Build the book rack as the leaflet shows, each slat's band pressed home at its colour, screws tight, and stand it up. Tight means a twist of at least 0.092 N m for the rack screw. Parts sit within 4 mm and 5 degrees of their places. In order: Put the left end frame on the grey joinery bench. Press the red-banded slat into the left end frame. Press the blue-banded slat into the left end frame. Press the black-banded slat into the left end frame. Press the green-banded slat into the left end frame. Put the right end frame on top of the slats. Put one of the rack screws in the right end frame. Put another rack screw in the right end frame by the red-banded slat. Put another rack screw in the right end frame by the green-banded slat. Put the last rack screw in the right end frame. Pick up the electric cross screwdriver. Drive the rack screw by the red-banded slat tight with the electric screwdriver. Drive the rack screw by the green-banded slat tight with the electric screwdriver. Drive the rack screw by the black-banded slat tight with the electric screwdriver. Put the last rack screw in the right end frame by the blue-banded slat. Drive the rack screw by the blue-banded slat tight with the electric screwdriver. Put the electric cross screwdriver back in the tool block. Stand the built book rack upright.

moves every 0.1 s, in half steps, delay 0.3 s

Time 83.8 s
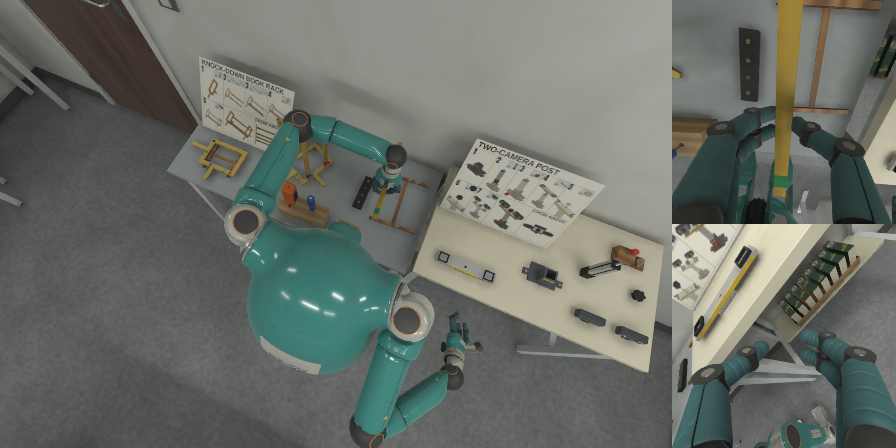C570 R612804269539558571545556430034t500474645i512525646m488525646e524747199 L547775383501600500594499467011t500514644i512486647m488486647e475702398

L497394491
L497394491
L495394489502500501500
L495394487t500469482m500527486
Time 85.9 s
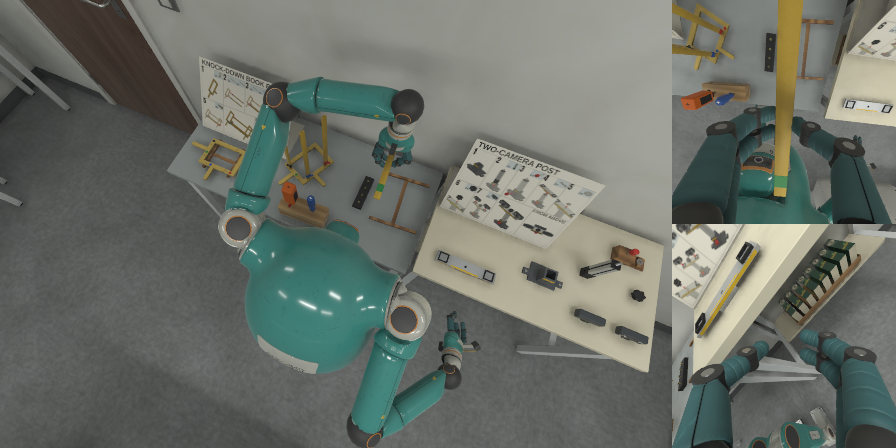C570 R610804269539558571545556430034t500474645i512525646m488525646e522747199 L540706372500600500594500467011t500514644i512486647m488486647e469666388

B495525500
B494528500
B494530500
B493532500
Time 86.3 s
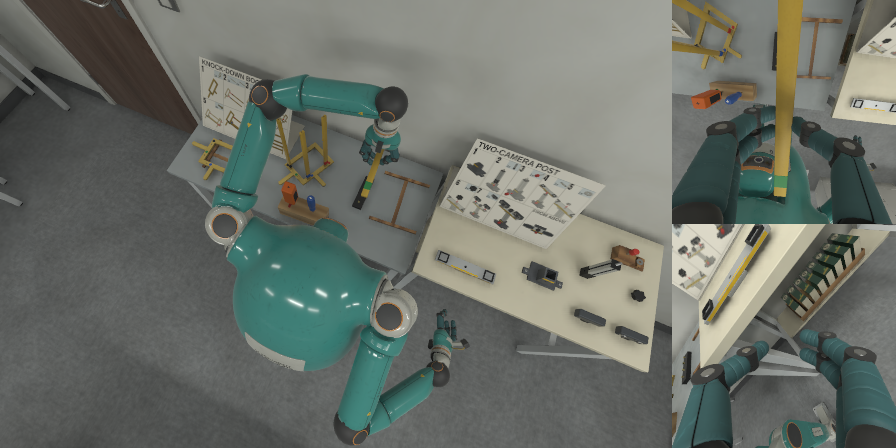C570 R600804271539558571545556430034t500474645i512525646m488525646e513747201 L531707374500600500594500467011t500514644i512486647m488486647e461666390

B492534500
B492535500
B492537500
B492537499
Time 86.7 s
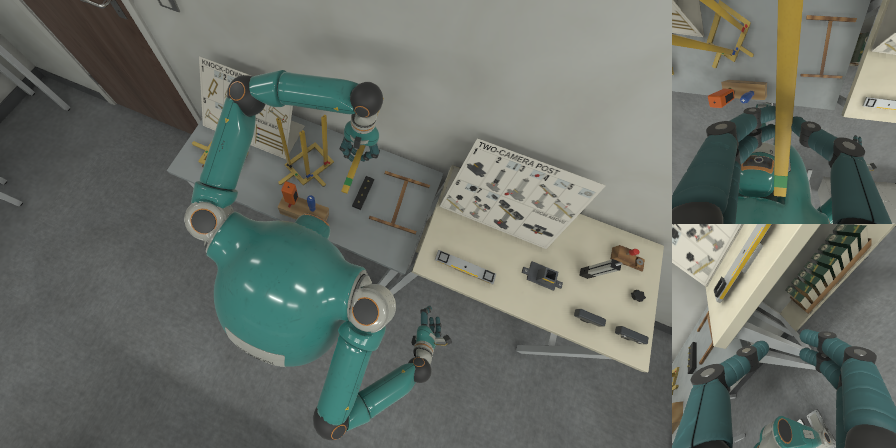C570 R587804274539558571545556430034t500474645i512525646m488525646e500747204 L517706377500600500594500467011t500514644i512486647m488486647e448666393

B492538499
B492538500
B492538500
Lt500470483i500528485 B492537500
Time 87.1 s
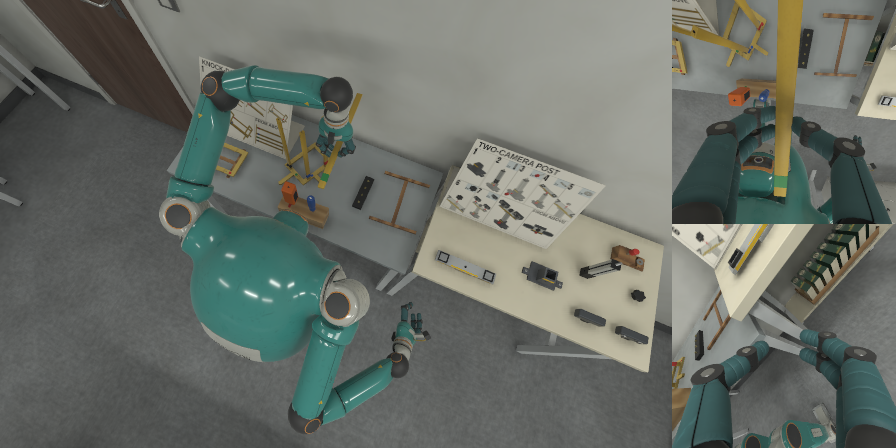C570 R570804277539558571545556430034t500474645i512525646m488525646e484747207 L500706380500600500594500466011t500514644i512486647m488486647e432666396

B492536500
B493534500
B493532500
B493531500
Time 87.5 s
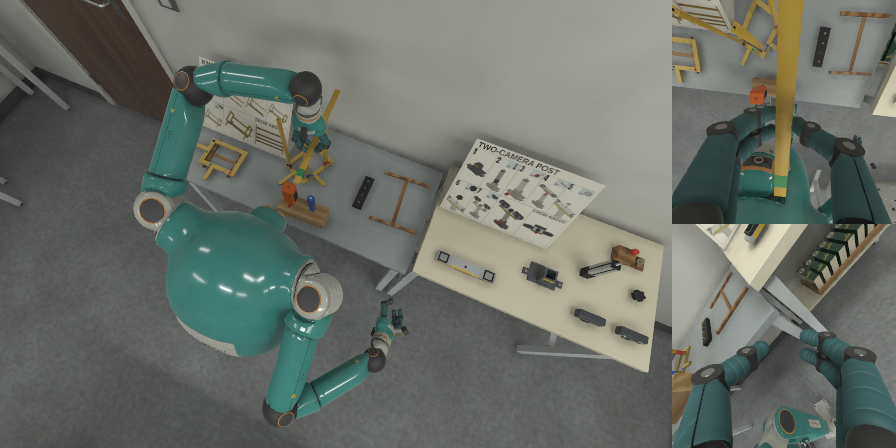C570 R553804281539558571545556430034t500474645i512525646m488525646e467747211 L483706384500600500594500467011t500515645i512486647m488486647e415666399

B494529500
B495526500
B495524500
B495521500
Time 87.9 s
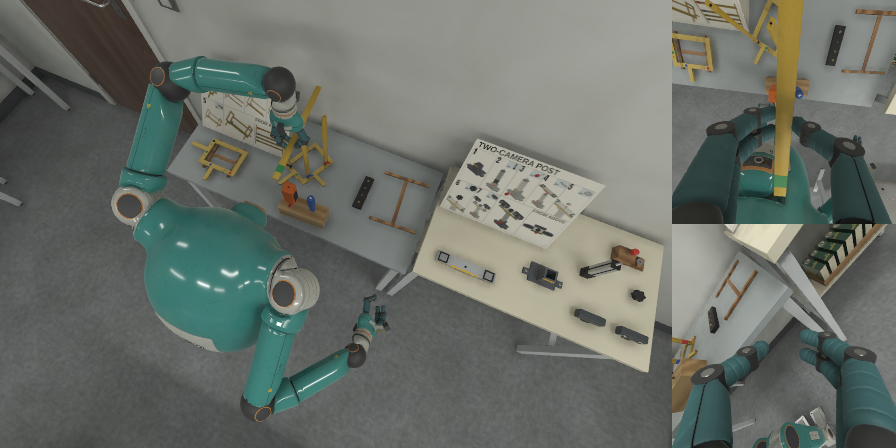C570 R539804284539558571545556430034t500474645i512525646m488525646e452747214 L469706387500600500594500467011t500515645i512486647m488486647e400666403

B496517500
B497514500
B498510500
B499507500
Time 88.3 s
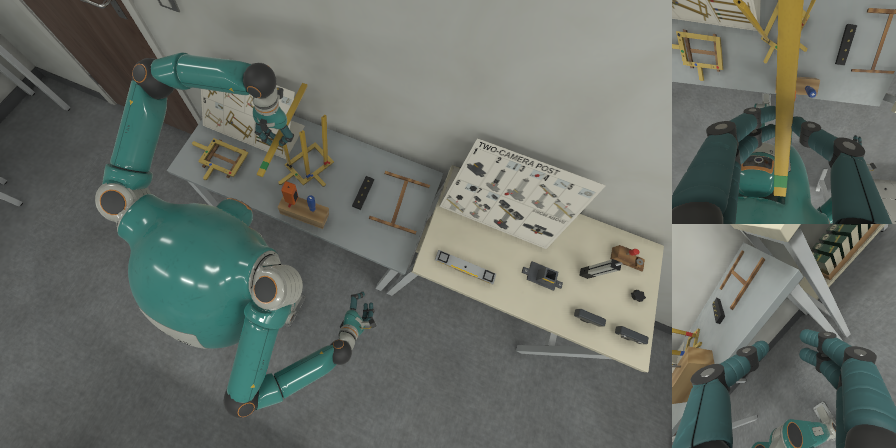C570 R529804286539558571545556430034t500474645i512525646m488525646e441747216 L459706389500600500594500467011t500515645i512486647m488486647e389666405

hold
hold
hold
L487506494493496507500
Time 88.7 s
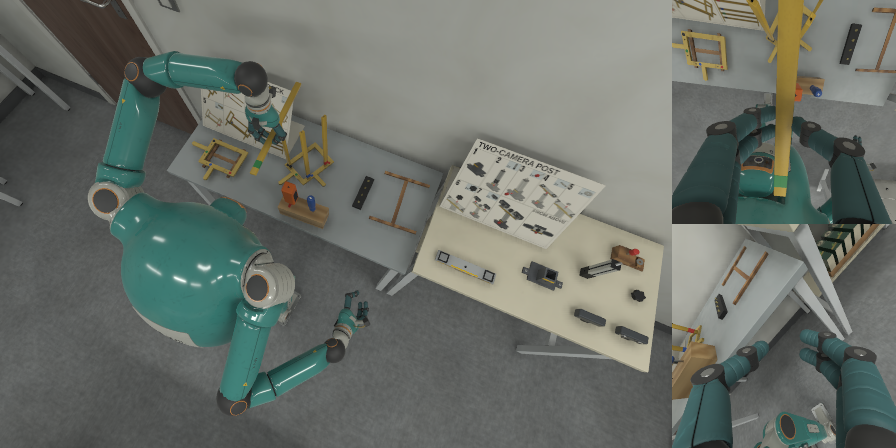C570 R525804287539558571545556430034t500474645i512525646m488525646e436747217 L455706390500600500594500467011t500515645i512486647m488486647e385666406

L468514490484490513500
L451524486475484519500e481514516
L442530482467480526500e471512517
L437530479462478530500e471520521
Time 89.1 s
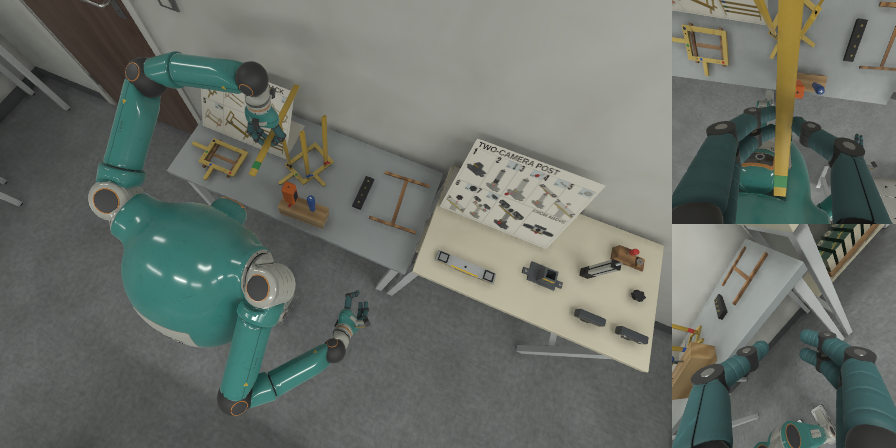C570 R525804287539558571545556430034t500474645i512525646m488525646e436747217 L453707389497600496595502469011t500515645i512486647m488486647e384666406

L434528476460478530500e469534527
L435528477458476532500e467544531
L439520475458476532500e465542527
L443516473457476531500e463544526
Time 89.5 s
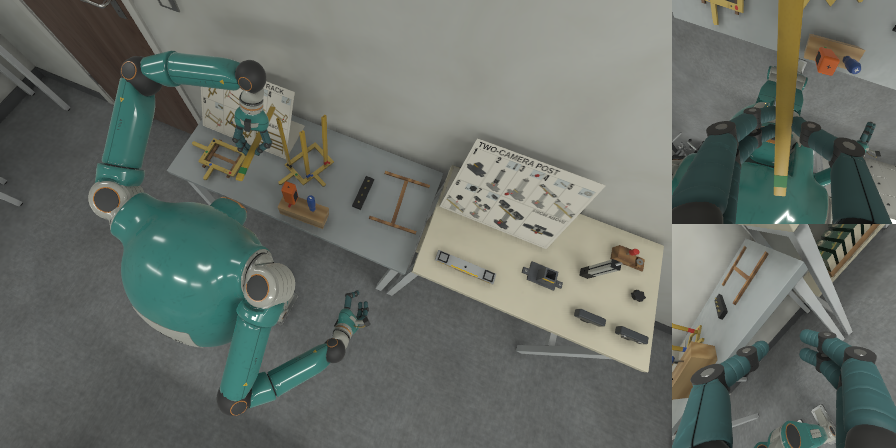C570 R525804287539558571545556430034t500474645i512525646m488525646e436747217 L440714384481593469597514481011t500515645i512486647m488486647e379670410

L454506475461478529500
L474502485475486519500
hold
L499500497
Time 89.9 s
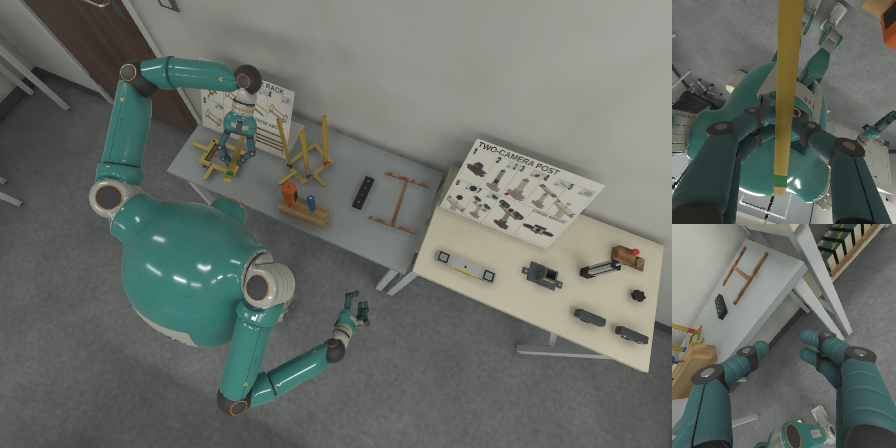C570 R525804287539558571545556430034t500474645i512525646m488525646e436747217 L426717377470572438594532492011t500515645i512486647m488486647e371679416

hold
L498500499498498503500
L485498490482490512500
L471496478467480523500
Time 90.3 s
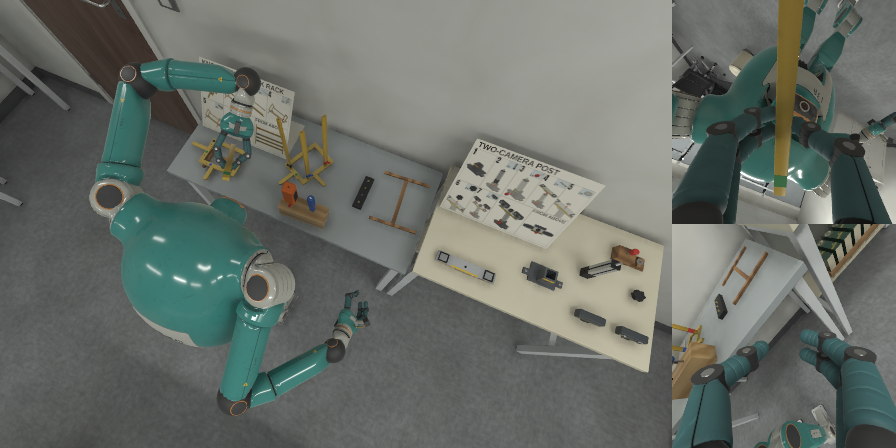C570 R525804287539558571545556430034t500474645i512525646m488525646e436747217 L424717376469566432593537493011t500515645i512486647m488486647e368682418

L469492474461474529500
L475488473458474529500
L481486475458474529500
L484486477460474530500e457530507
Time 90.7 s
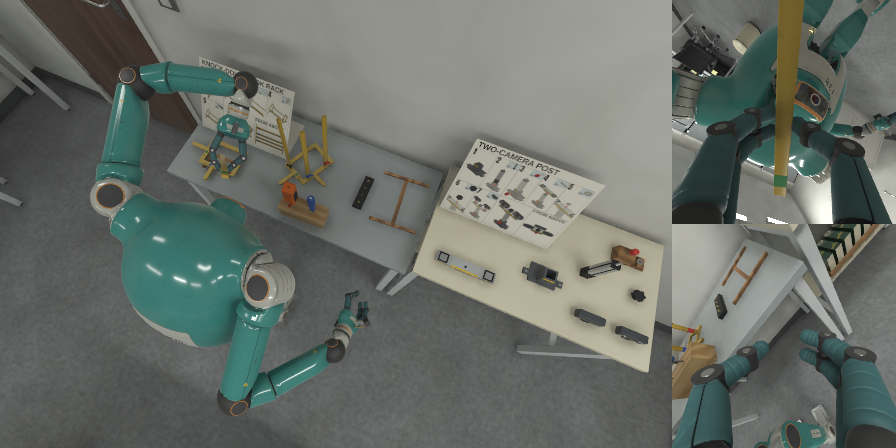C570 R525804287539558571545556430034t500474645i512525646m488525646e436747217 L420716372470549419588547495011t500515645i512486647m488486647e365686419

L484488481457476531500e456530504
L485492487457478531500
L487496494458480532500
L488500499458482532500
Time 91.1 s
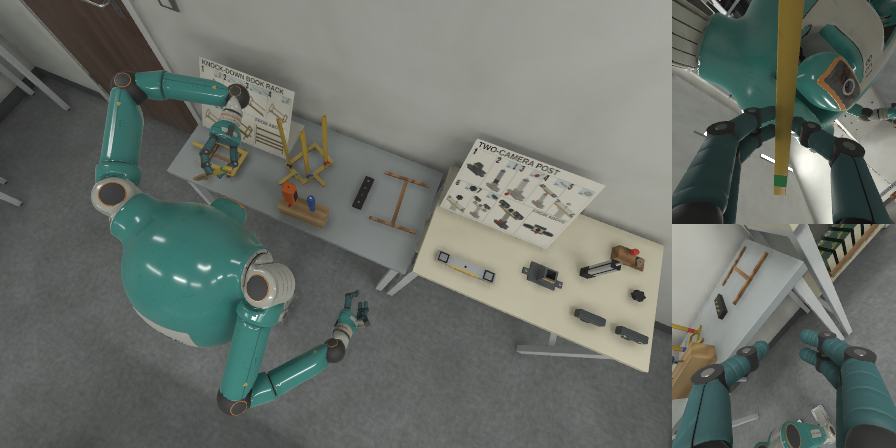C570 R525804287539558571545556430034t500474645i512525646m488525646e436747217 L416712366480515403576564494011t500515645i512486647m488486647e355694422

L492506504457482531500
L497508508457482531500
L501512516455480530500e465540495
L505516521455480530500
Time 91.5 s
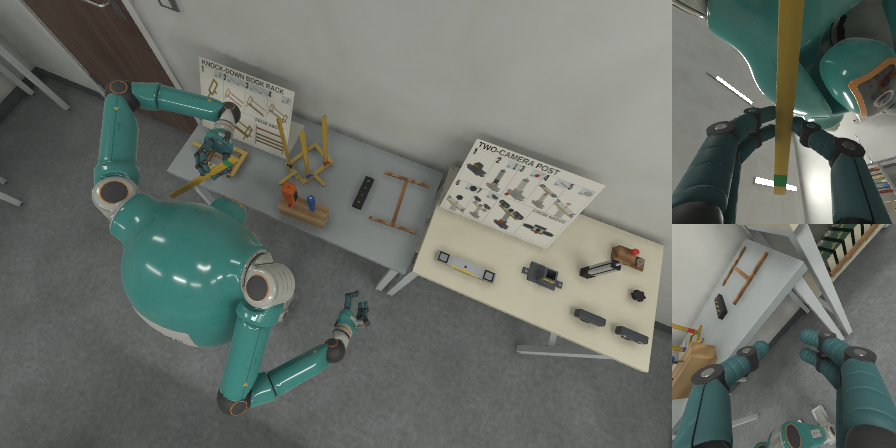C570 R525804287539558571545556430034t500474645i512525646m488525646e436747217 L414711365496479402561577481011t500515645i512486647m488486647e345702422

L512522528455480527500
L518526534456480525500
L523530540456478525500
L527532545454476524500e485544490
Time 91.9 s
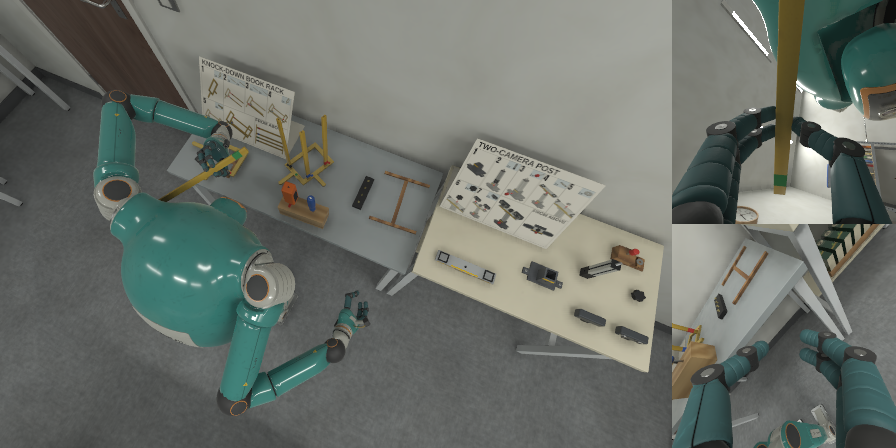C570 R525804287539558571545556430034t500474645i512525646m488525646e436747217 L415713369518449416547579461011t500515645i512486647m488486647e337712421

L536538549454476524500
L544542552454476524500
L547542552454476524500
L546542549453478526500t500471484m500528485
